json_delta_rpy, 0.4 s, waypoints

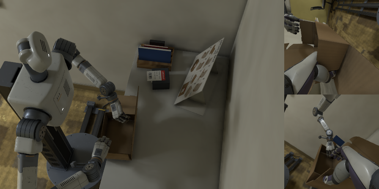R 297 -104 147, 0 43 -90, 0 90 43, 71, tips 15 4 125, 21 89 126, 4 89 125, -12 90 122, -28 92 108. L 363 153 20, 65 3 -76, -6 100 -1, 0, tips 16 -38 124, 22 -50 124, 5 -50 126, -12 -51 121, -28 -50 109. Camera 686 -720 1793, -13 51 -85, 98 20 -3

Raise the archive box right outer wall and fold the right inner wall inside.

{"right": {"position": {"x": 13.9, "y": -25.9, "z": 0.8}, "rotation": {"roll": -0.1, "pitch": 0.4, "yaw": 0.1}, "grip": 0.71, "thumb": {"thumb_x": 0.3, "thumb_y": 2.1, "thumb_z": -0.5}, "index": {"index_x": 0.1, "index_y": 0.5, "index_z": 0.1}, "middle": {"middle_x": -0.1, "middle_y": 0.5, "middle_z": -0.1}, "ring": {"ring_x": 0.0, "ring_y": -0.2, "ring_z": 0.0}, "little": {"little_x": 0.0, "little_y": -1.0, "little_z": -0.1}}, "left": {"position": {"x": -1.9, "y": 3.5, "z": -14.9}, "rotation": {"roll": 0.6, "pitch": -0.1, "yaw": -0.2}, "thumb": {"thumb_x": 2.3, "thumb_y": -25.2, "thumb_z": -11.6}, "index": {"index_x": -2.1, "index_y": 11.1, "index_z": -5.5}, "middle": {"middle_x": 0.3, "middle_y": 7.9, "middle_z": -4.3}, "ring": {"ring_x": 0.3, "ring_y": 1.9, "ring_z": -0.9}, "little": {"little_x": 0.8, "little_y": 1.3, "little_z": -0.5}}}
